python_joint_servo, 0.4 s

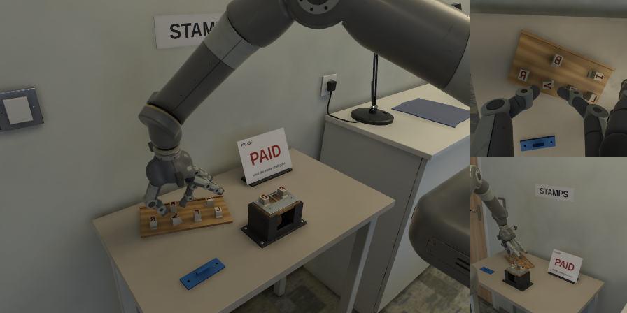R joints -37 58 -8 78 -17 45 118, 664 316 75, 18 -10 -98, -6 -99 9, 31, tips 0 -29 176, 30 124 157, 0 26 178, -30 125 157. Torso joints 841. Base. Camera 0 613 599, 71 -53 -47, -59 -81 2
arm.servo_j([-0.642, 1.013, -0.142, 1.358, -0.295, 0.790, 2.056])
arm.gripper.move(0.031)
arm.move_thumb(0.000, -0.029, 0.176)
arm.move_index(0.030, 0.124, 0.157)
arm.move_middle(0.000, 0.026, 0.178)
arm.move_ring(-0.030, 0.125, 0.157)
torso.move(0.841)
base.move(0.000, 0.000, 0.000)

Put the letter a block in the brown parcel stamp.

arm.servo_j([-0.639, 1.065, -0.142, 1.339, -0.282, 0.752, 2.069])
arm.move_thumb(0.000, -0.029, 0.177)
arm.move_index(0.030, 0.125, 0.158)
